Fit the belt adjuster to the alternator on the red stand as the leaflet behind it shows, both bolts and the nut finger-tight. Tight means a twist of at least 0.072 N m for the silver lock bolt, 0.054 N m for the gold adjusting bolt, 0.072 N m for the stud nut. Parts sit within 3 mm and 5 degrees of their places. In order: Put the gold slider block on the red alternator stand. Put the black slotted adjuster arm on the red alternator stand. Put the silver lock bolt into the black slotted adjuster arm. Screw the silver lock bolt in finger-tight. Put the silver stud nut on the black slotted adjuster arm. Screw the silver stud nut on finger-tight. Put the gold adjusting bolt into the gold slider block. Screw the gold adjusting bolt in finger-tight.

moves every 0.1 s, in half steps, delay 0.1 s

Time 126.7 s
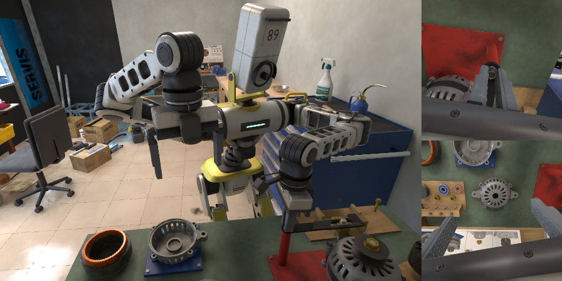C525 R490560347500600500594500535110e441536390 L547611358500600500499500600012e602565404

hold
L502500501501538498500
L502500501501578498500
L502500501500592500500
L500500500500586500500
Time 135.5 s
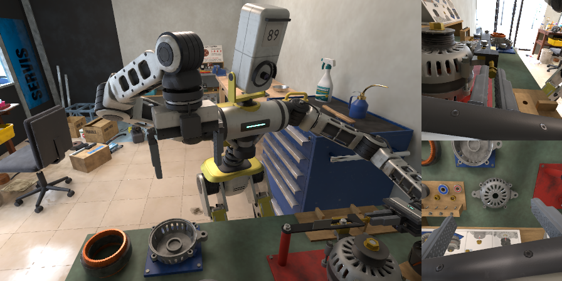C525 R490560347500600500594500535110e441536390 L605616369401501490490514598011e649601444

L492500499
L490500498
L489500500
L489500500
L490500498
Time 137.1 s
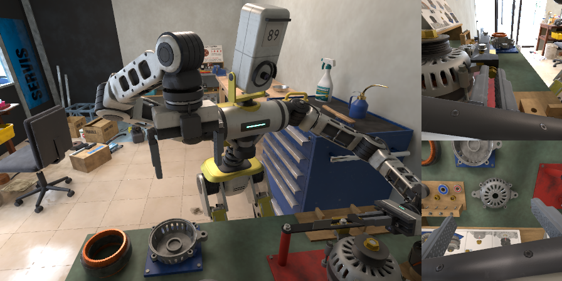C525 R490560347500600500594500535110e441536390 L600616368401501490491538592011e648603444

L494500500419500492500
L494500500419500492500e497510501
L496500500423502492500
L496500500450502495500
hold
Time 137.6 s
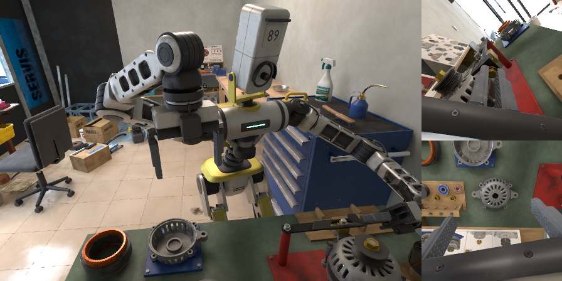C525 R490560347500600500594500535110e441536390 L600616368401501490496587549011e647606445

hold
L496500500500500500500
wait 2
L496500500543500505514
L496500500588498508509
L496500498603496508500
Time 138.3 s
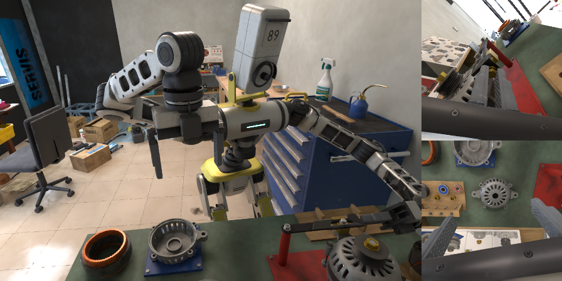C525 R490560347500600500594500535110e441536390 L599617368401501489494575566025e647605445

L501500498604496510500
L502500501603496512500e512476503
L502500501589494509475
L500500500515498500500
L500500500438500492500
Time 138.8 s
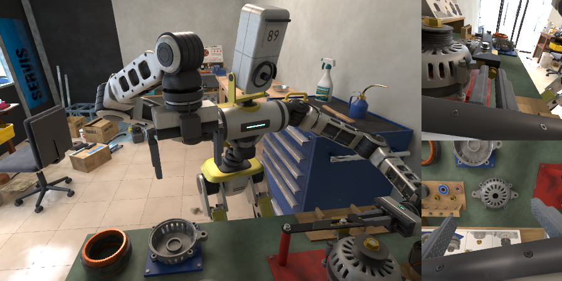C525 R490560347500600500594500535110e441536390 L599616368401502487487500599011e650600446

L500500500403502488500
L498500499395502487500
L500500500397502488500e493516501
L500500500405502489500
L500500500440502493500
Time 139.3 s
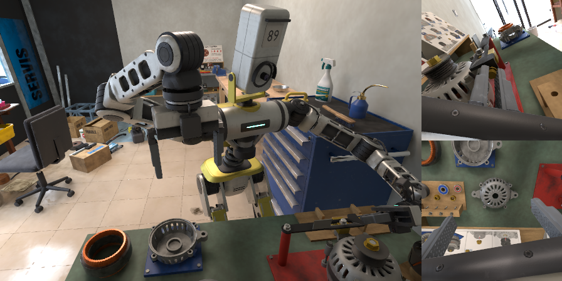C525 R490560347500600500594500535110e441536390 L599616368401502486493578562011e648606447

hold
L500500500496500498500
hold
hold
L500500500543500505514
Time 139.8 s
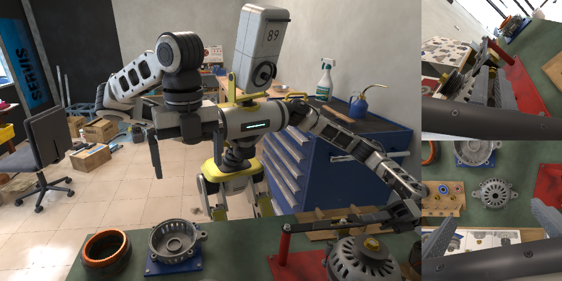C525 R490560347500600500594500535110e441536390 L599616368401502486495588547011e648607447

L500500500589498511509
L500500500603498512500e510476498
L500500500603498512500
L500500500603498512500
L500500500589498511480
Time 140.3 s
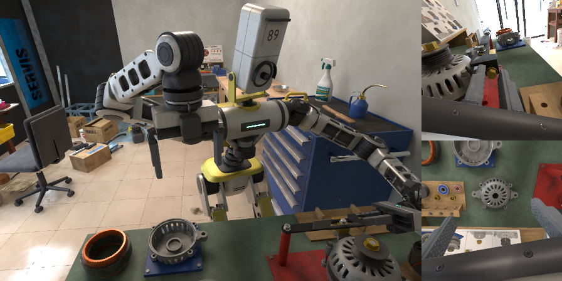C525 R490560347500600500594500535110e441536390 L599616368401502487488525596020e649601446

L500500500516500502500
L500498500438500492500
L500498500403502488500e497514503
L500498500397502488500
L500500500395502487500
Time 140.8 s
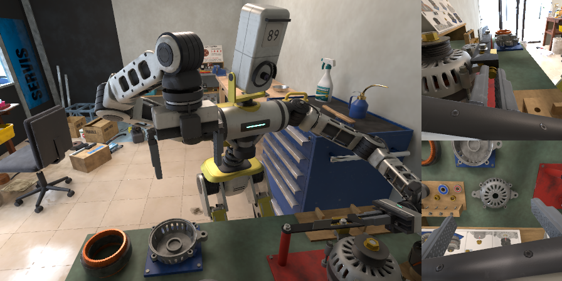C525 R490560347500600500594500535110e441536390 L599617368401502487489539591011e649603446

L500500500403502488500
L500500500440502493500
hold
hold
hold
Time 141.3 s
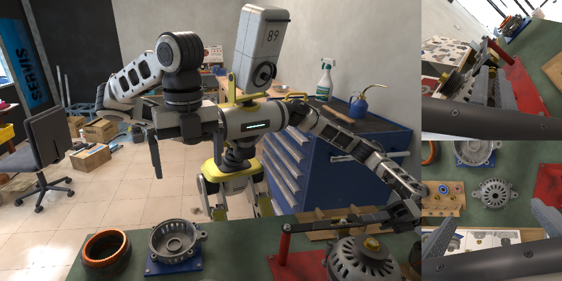C525 R490560347500600500594500535110e441536390 L599617368401502486495588547011e647607447

L500500500543500505515e505484498
L500500500587498510509
L500500500602498514500
L500500500602498514500
L500500500603498512500
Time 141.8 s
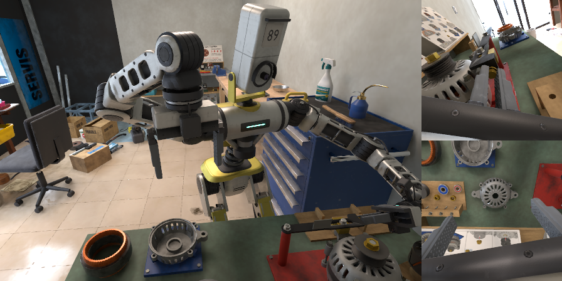C525 R490560347500600500594500535110e441536390 L599617368401502486490552585011e649604446

L500498500589498511480e508480497
L500500500516498502500
L500500500438500492500
L498500499403502488500
L498500499397502488500
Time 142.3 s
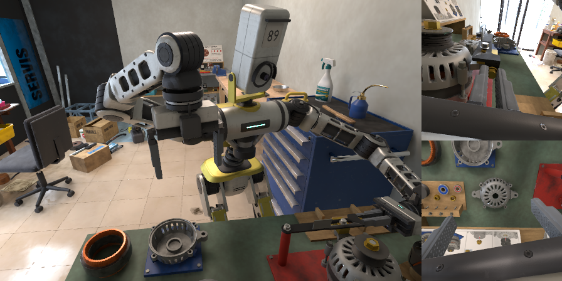C525 R490560347500600500594500535110e441536390 L599617368401502486488530595012e649603446

L498500499397502488500e493514501
L500500500403502488500
L500500500440502493500
L500500500480500496500
L500500500496500498500
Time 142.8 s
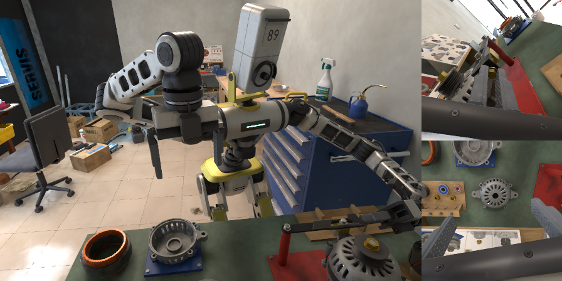C525 R490560347500600500594500535110e441536390 L599616368401502486495588548012e648606447

hold
hold
L500500500547500506514
L498500499595498511508
L500500500611498514500
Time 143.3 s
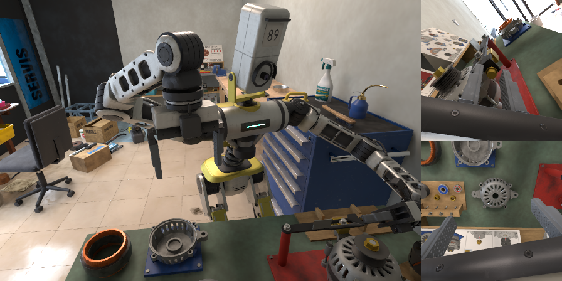C525 R490560347500600500594500535110e441536390 L599616368401502486491566574020e648605447

L500500500596498514480e508478497
L500500500516500502500
L498500499432502491500
L498500499395502487500
L498500499397502488500
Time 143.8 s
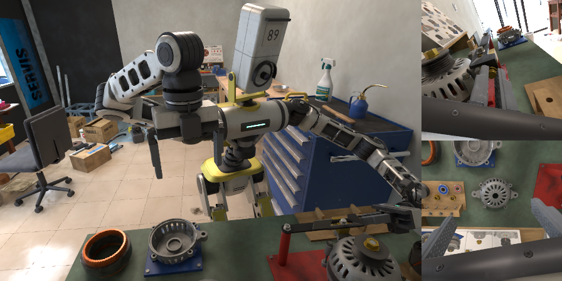C525 R490560347500600500594500535110e441536390 L599617368401502487491563577011e649604446

L500500500437500491500
L500500500477500497500
hold
hold
L500500500545500506514
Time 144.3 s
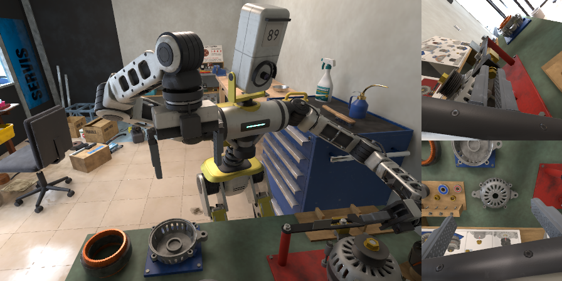C525 R490560347500600500594500535110e441536390 L599617368401502486495588547011e647607447

L500500500589498511509e512478498
L500500500601498512500
L500498500602498514500
L500500500602498514500
L500500500589498511480
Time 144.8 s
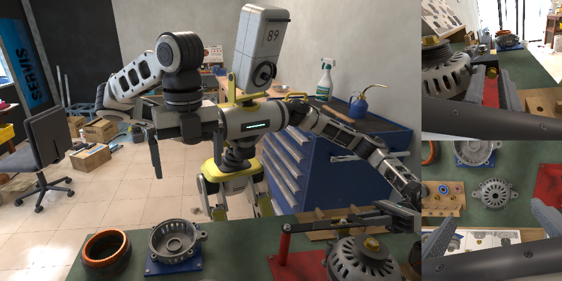C525 R490560347500600500594500535110e441536390 L599616368401502487487516598020e649602446

L500500500517500501500
L498500499438502492500e497506501
L498500499403502488500
L498500499397502488500
L498500499397502488500
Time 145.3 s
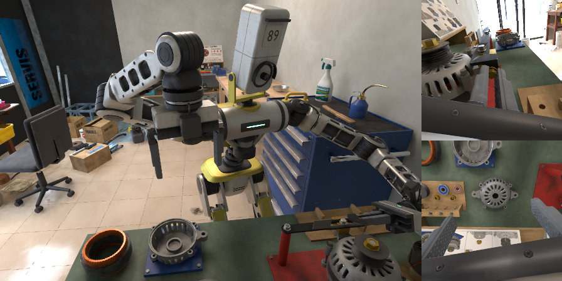C525 R490560347500600500594500535110e441536390 L599617368401502487490557582011e649604446

L498500499403502488500e493514501
L500500500440502493500
L500500500480500496500
hold
hold
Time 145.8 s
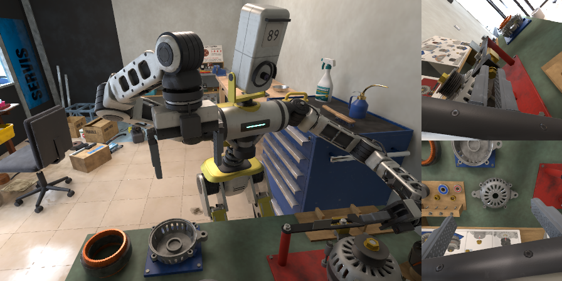C525 R490560347500600500594500535110e441536390 L599616368401502486495588547011e648606447

L498500499543500505514
L498500499587498510509
L500500500603498512500
L502500501602498514500
L500500500602498514500e508476497
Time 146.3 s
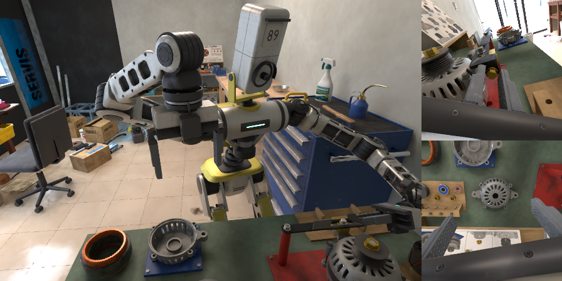C525 R490560347500600500594500535110e441536390 L599616368401502487488535593020e649603446

L500500500589498511480
L500500500517500501500
L498500499438500492500
L498500499403500488500
L498500499395502487500
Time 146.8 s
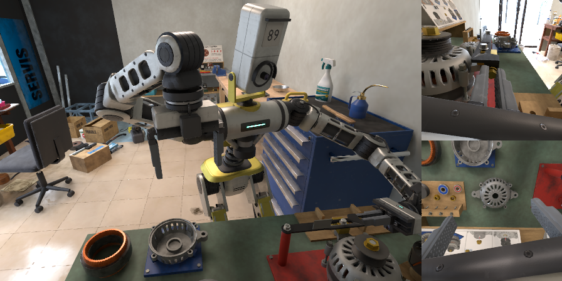C525 R490560347500600500594500535110e441536390 L599616368401502486488530595011e649602446

L498500499395502487500e493516501
L498500499403502488500
L498500499441502491500
hold
L498500499498500499500
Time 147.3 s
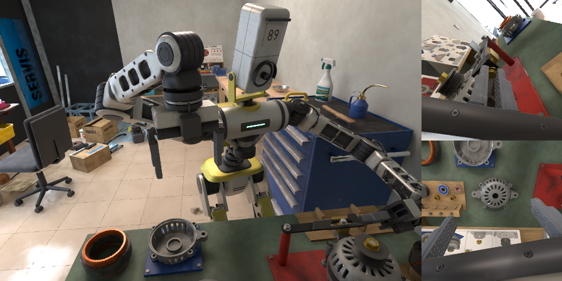C525 R490560347500600500594500535110e441536390 L599616368401502486495588548011e648606447

L498500499500500500500
hold
L498500499508500501514
L498500499543500505509
L500500500582498510500
L503500499600498513500
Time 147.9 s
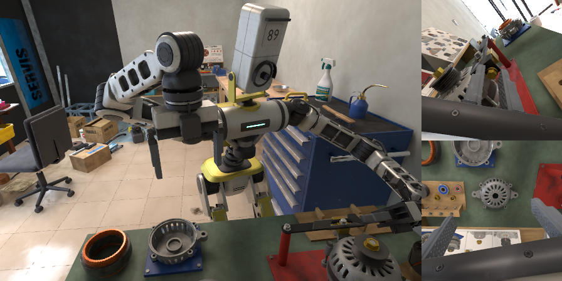C525 R490560347500600500594500535110e440536390 L599616368401502487492568573020e648605446

L500500500603498512500e510478498
L500500500603498512500
L502500501589498511480
L500500500516498502500
L498498499438500494500
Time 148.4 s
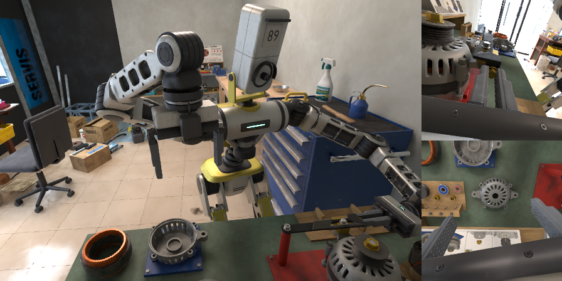C525 R490560347500600500594500535110e441536390 L599617368401502487487504599011e650601446

L498500499403502488500e495514502
L498500499395502487500
L498500499395502487500
L498500499406502487500
L498500499441502491500
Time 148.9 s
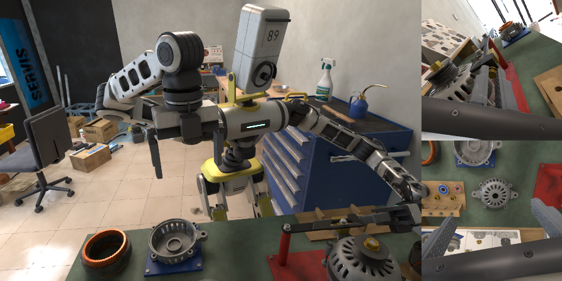C525 R490560347500600500594500535110e441536390 L599617368401502486494583555011e648606447

hold
hold
L498500499500500500500
hold
L498500499508500501515
L498500499543498505509
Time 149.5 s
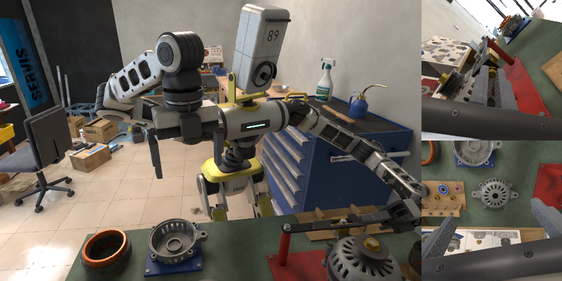C525 R490560347500600500594500535110e441536390 L599616368401502487495587549026e647607447

L500500500582498510500e509478499
L502498501600498513500
L502500501602498514500
L500502500602498514500
L500500500589498511480
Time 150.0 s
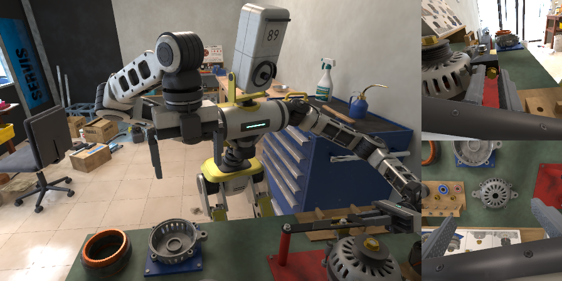C525 R490560347500600500594500535110e441536390 L599617368401502487488525596020e649603446

L500500500517500501500
L498498499438502492500e498504504
L498498499403502488500
L498498499395502487500
L498498499395502487500
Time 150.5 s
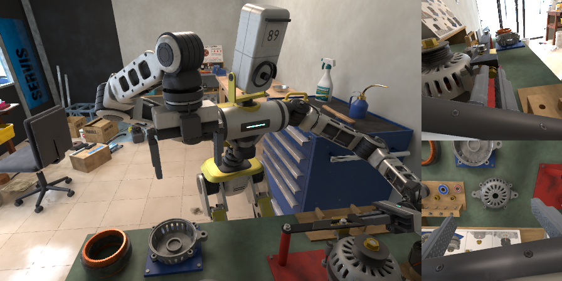C525 R490560347500600500594500535110e441536390 L599617368401502487489548587011e649603446

L498498499403502488500
L498498499440502493500
hold
hold
hold
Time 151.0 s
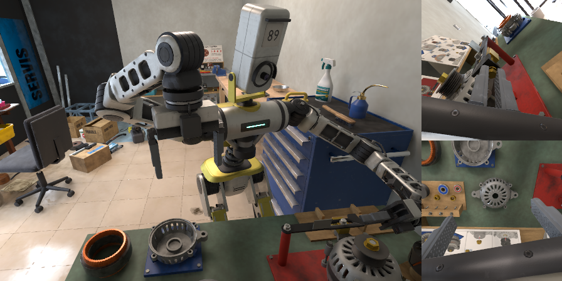C525 R490560347500600500594500535110e441536390 L599617368401502486496588548011e647607447

L500500500543500507515e505486498
L500500500586498512509
L500500500603498512500
L499500502603498512500
L500500500603498512500
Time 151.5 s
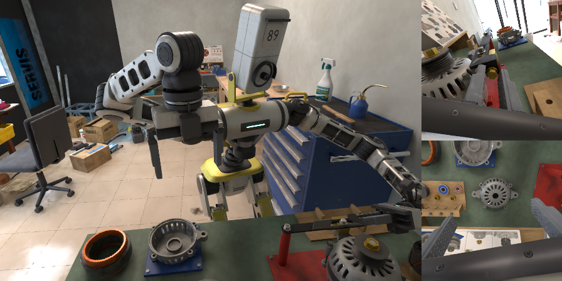C525 R490560347500600500594500535110e441536390 L599616368401502487488535593020e649603446

L500500500589498511480
L500502500516498502500e504490500
L500502500438500492500
L500502500403502488500
L500502500397502488500
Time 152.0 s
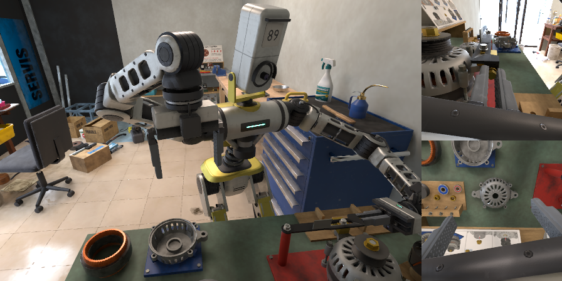C525 R490560347500600500594500535110e441536390 L599616368401502487489540591011e649603446

L501502498397502488500
L501502498404502486500
L501500498441500491500
hold
hold
